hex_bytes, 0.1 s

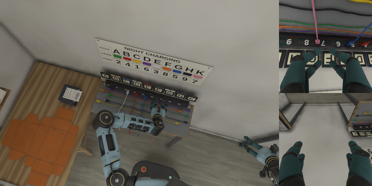R 553 998 93, 15 82 55, -96 0 27, 112, tips 19 -66 131, 19 66 131, -19 66 131, -19 -66 131. L 120 1277 378, 14 58 80, -99 0 17, 20, tips 18 18 131, 19 -18 131, -19 -17 131, -19 18 131. Base. Camera 2227, 0 94 33, 100 0 0

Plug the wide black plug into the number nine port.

8008008008008008000008008008008008008008008008008008008007F68B77EA76B82D765E338007DF80080082480080082A8018007E4800800800800
